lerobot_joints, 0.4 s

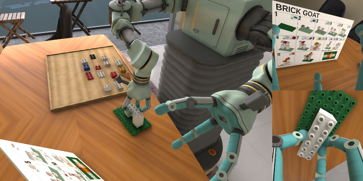R joints 87 0 -101 88 -126 96 56, 461 84 806, 7 -2 -100, -99 -8 -7, 22, tips 0 -29 145, 7 13 141, -4 13 141. L joints -37 98 38 131 -161 54 24, 539 399 1049, 92 -2 -39, 30 -57 76, 142, tips 0 82 147, 71 -41 147, -71 -41 147. Torso joints 289. Base. Camera 718 524 1345, -38 -66 -65, -88 47 4
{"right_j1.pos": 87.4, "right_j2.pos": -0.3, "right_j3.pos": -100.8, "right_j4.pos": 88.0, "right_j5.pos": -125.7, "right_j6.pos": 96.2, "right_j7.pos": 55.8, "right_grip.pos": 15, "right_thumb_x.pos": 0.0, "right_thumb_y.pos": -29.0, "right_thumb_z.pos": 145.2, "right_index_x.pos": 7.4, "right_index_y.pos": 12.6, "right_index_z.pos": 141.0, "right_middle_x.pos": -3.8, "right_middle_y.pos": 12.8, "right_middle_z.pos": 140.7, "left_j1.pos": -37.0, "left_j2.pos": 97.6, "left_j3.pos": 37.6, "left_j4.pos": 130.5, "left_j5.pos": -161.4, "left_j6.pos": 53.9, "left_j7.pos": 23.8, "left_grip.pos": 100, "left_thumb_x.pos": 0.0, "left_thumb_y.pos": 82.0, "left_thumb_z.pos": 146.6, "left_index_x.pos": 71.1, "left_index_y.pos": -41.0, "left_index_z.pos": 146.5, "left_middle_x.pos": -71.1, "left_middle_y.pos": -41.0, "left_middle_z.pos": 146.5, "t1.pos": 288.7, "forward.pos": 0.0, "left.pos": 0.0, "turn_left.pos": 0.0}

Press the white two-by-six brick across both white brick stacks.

{"right_j1.pos": 87.4, "right_j2.pos": -0.3, "right_j3.pos": -100.8, "right_j4.pos": 88.0, "right_j5.pos": -125.8, "right_j6.pos": 96.1, "right_j7.pos": 55.9, "right_grip.pos": 19, "right_thumb_x.pos": 0.0, "right_thumb_y.pos": -32.9, "right_thumb_z.pos": 145.7, "right_index_x.pos": 9.5, "right_index_y.pos": 14.0, "right_index_z.pos": 141.3, "right_middle_x.pos": -7.5, "right_middle_y.pos": 14.5, "right_middle_z.pos": 141.5, "left_j1.pos": -37.0, "left_j2.pos": 97.6, "left_j3.pos": 37.6, "left_j4.pos": 130.5, "left_j5.pos": -161.5, "left_j6.pos": 53.9, "left_j7.pos": 23.8, "left_grip.pos": 100, "left_thumb_x.pos": 0.0, "left_thumb_y.pos": 82.0, "left_thumb_z.pos": 146.6, "left_index_x.pos": 71.1, "left_index_y.pos": -41.1, "left_index_z.pos": 146.5, "left_middle_x.pos": -71.1, "left_middle_y.pos": -41.0, "left_middle_z.pos": 146.5, "t1.pos": 288.7, "forward.pos": 0.0, "left.pos": 0.1, "turn_left.pos": 0.0}
